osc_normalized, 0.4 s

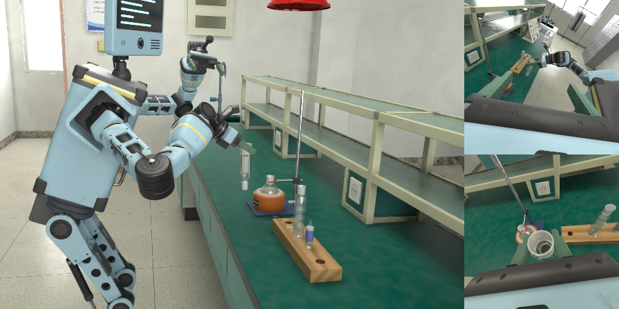R 513 -269 269, 81 14 -57, 17 -99 -1, 40. L 415 75 515, 13 -92 -38, -97 -19 15, 110. Base. Camera 173 -1636 592, 20 95 -24, 98 -19 3

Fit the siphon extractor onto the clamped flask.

[0.376, 0.374, 0.084, 0.000, 0.000, 0.000, 0.43, 0.000, 0.000, 0.000, 0.000, 0.000, 0.000, -1.00, 0.000, 0.000, 0.000]
